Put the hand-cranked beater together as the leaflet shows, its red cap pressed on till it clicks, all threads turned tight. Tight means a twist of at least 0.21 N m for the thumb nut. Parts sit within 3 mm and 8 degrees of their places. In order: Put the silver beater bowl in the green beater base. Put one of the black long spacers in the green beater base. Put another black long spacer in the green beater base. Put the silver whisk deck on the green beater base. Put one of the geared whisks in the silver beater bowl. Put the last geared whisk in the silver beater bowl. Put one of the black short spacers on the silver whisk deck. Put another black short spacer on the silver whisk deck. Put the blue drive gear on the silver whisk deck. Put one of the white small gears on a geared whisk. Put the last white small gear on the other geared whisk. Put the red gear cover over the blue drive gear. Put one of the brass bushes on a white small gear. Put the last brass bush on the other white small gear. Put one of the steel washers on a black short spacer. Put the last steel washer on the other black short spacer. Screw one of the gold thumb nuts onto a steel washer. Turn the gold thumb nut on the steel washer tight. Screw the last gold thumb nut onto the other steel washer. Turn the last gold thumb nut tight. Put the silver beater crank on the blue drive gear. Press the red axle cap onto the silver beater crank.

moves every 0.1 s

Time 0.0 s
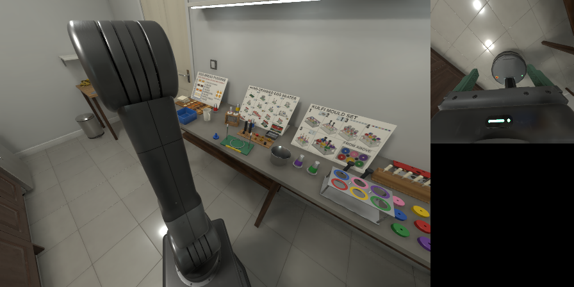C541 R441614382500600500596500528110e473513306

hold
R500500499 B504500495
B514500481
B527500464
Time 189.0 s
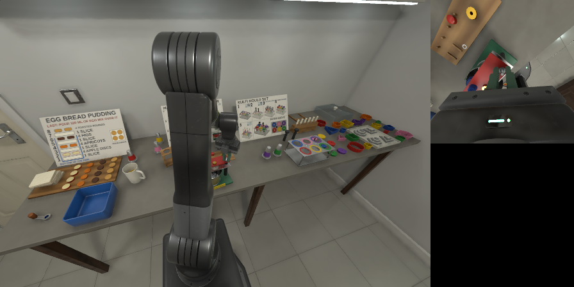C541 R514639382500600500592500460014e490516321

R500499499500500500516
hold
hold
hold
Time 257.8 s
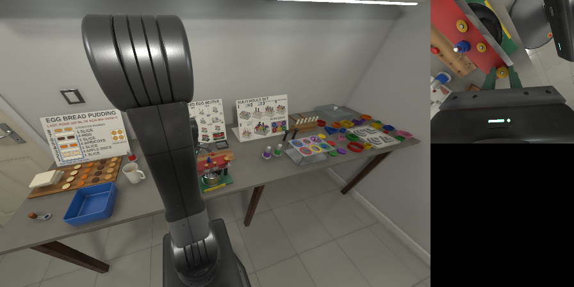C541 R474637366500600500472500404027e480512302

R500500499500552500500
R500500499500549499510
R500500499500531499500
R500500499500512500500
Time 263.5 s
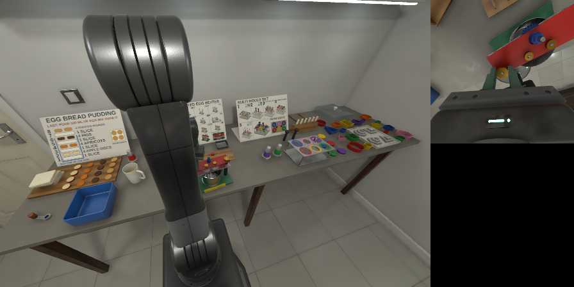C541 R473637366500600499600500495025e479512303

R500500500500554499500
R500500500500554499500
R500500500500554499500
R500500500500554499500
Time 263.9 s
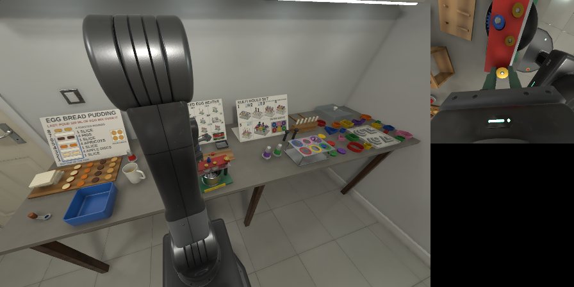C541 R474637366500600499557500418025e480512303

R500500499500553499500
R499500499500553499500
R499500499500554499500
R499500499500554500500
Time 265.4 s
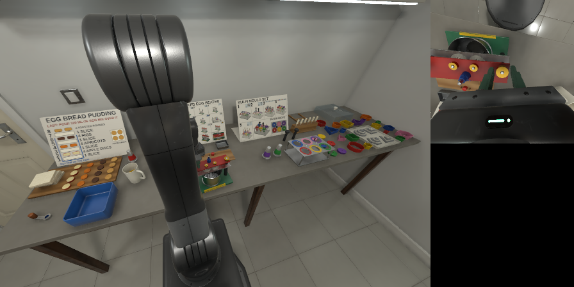C541 R474637366500600499416500445036e480512303

R500500499500477500500
R500500500500454500500
R500500500500445500500
R500499500500445501500
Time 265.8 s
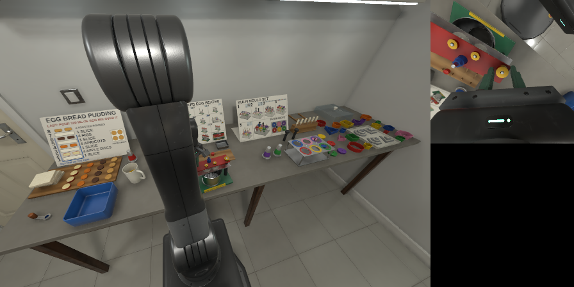C541 R474637366501600500448500415036e480512303

R501499500500445501500
R501500501500445500500
R500500500500445500500
R499500500500446500500
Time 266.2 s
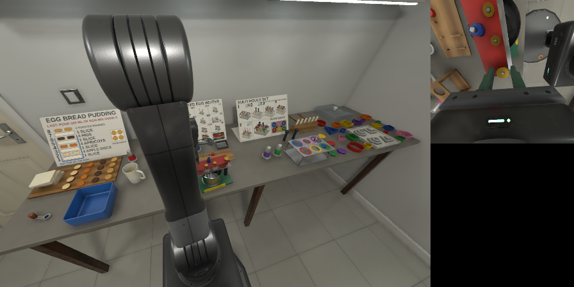C541 R474637366500600500538500407036e480512303

R500500500500446500500
R500500500499445500500
R499499500499445500500
R499500500500445501500
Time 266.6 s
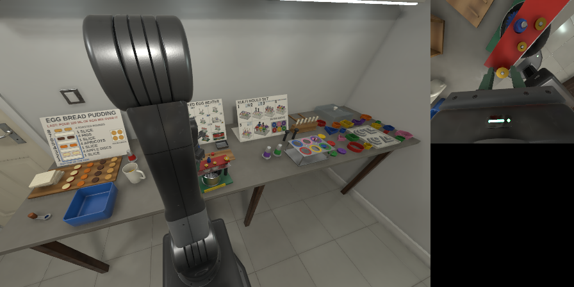C541 R473637366501600499594499465036e479512303

R499500500500445501500
R500500500500445500500
R500499500500445500500
R500499499500446500500
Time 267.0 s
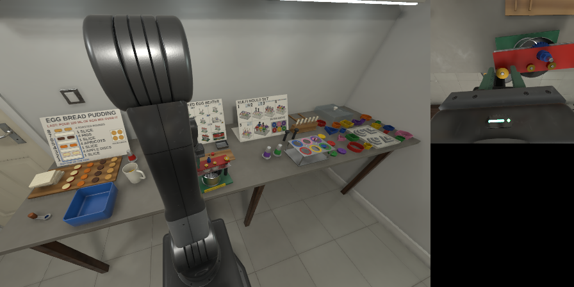C541 R473637366500600499593500536036e479512303

R499500499500446500500
R499500499500445500500
R500500499500445501500
R500500499500445501500
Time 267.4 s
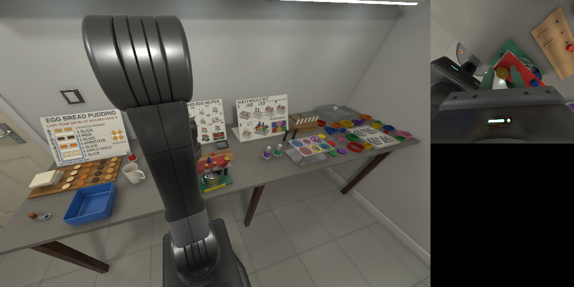C541 R473637366500600499527501596036e480512303

R500500499500445500500
R500499499500445500500
R501499499500446500500
R501500499500446500500
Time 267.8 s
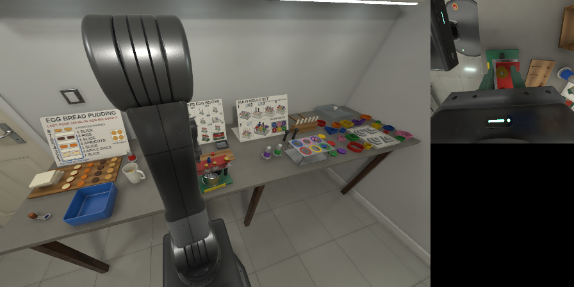C541 R473637366500600499447501585036e480512303

R501500499500445500500
R500500499500445501500
R500500499500445501500
R501500500500449500481
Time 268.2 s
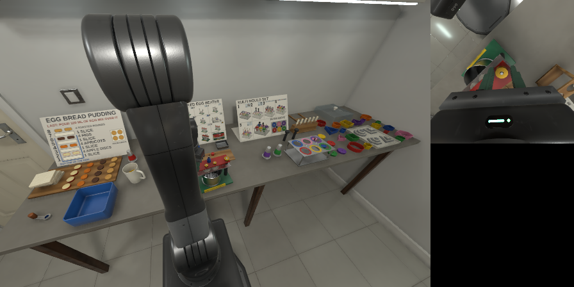C541 R473637366500600499404500528036e480512303

R501499500500469500500
R500499499500492500500
R500500499500508500500
R499501499500519500500
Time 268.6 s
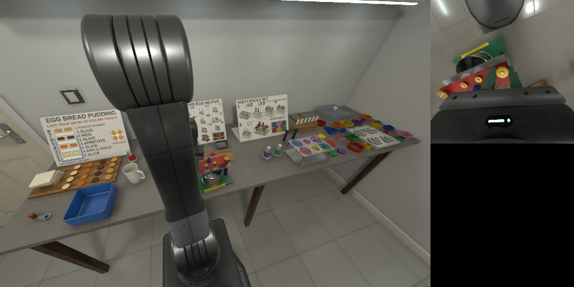C541 R473637366500600500400500496026e480512302

R499501499500534500500
R499501500500546500500
R499501500500552500500
R499501500500554500500
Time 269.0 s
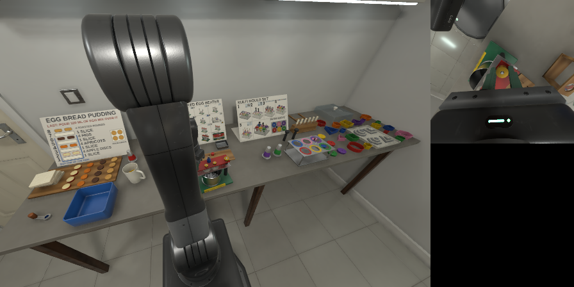C541 R473637366500600500416500555026e480512303

R499501500500554500500
R499501500500554500500
R499501500500554499500
R499501500500554499500
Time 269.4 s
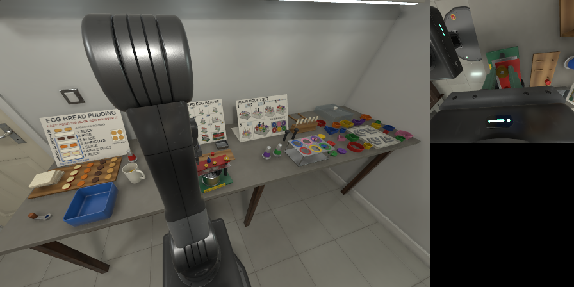C541 R473637366500600500481500598026e479512303

R499501501500554500500
R499501501500554500500
R499501501500554500500
R499501501500554500500
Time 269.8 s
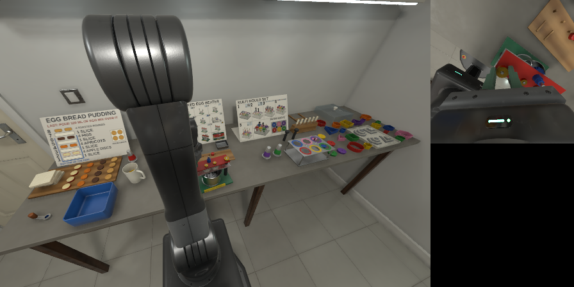C541 R473637366501600499549500587026e479512303

R499501501500554500500
R499501501500554500500
R500501501501554500500
R500501501501554500500
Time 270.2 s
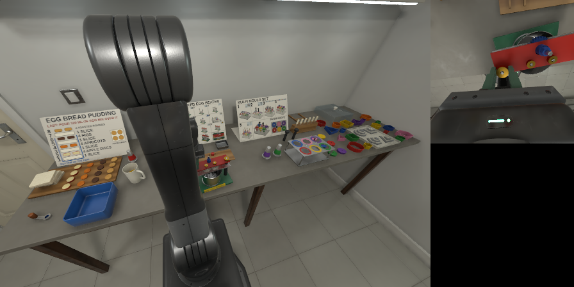C541 R473637366500600499599500516026e479512303

R500501501500554500500
R500501500500554499500
R500501500500554499500
R500500500501554500500
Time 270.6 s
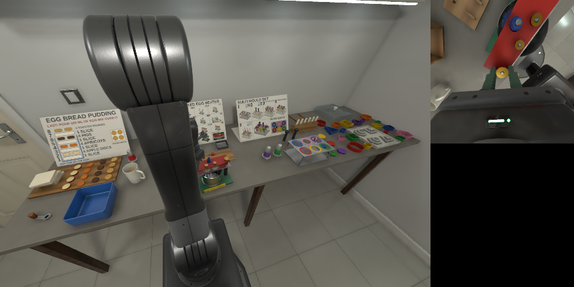C541 R474637366500600499580499440026e479512303

R500500500500554500500
R500500500500553500500
R500500500500553499500
R500500500500553499500
